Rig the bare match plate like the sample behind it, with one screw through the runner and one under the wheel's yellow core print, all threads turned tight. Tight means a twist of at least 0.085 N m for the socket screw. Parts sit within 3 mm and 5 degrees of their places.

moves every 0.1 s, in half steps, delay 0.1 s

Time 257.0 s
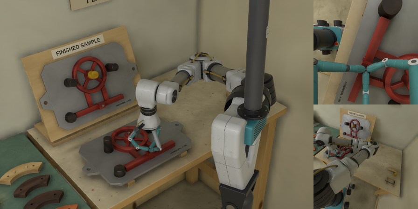C534 R490776572500600500468500595005t500492667i508505667m492505667e544720643

R502498496500562500500
hold
hold
hold
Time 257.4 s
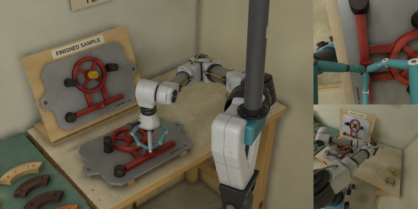C534 R490776572500600500495500600005t500492667i508505667m492505667e544721643

hold
R500498497500498500500t500503498i494498497m504496497
R500498497500488500500t500501499i498499499m502499499
R500498497500452500500t500499500i501500500m499500500
R500498497500408500500t500499500i501501500m499501500
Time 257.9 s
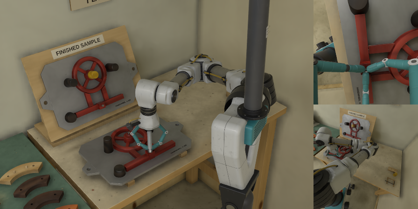C534 R490776572500600500492500600005t500491667i508505667m492505667e544721643

R500498497500376500500t500498500i502501500m498501500e507484507
R500498497500358500500i502501500
R500498497500352500500m499501500
R500498497500350500500t500499500
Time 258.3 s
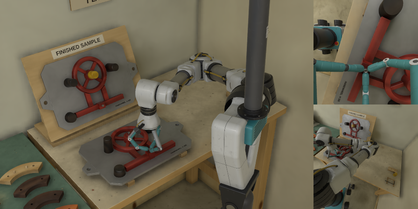C534 R490776572500600500433500574010t500489667i510506667m490506667e544718643

R500498497500348500500
R502498499500348500500
R502498499502348499500i500500501
R500498497502348499500e503482508
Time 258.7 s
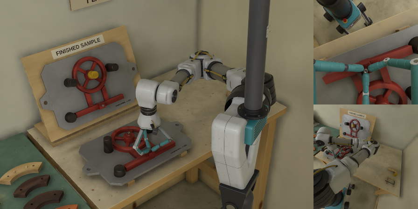C534 R490776572500600500401500490011t500488667i511507667m490506667e545717644

R500498497502348499500m499500501
R500498497500348500500
R500498497500348500500
R500498497500348500500
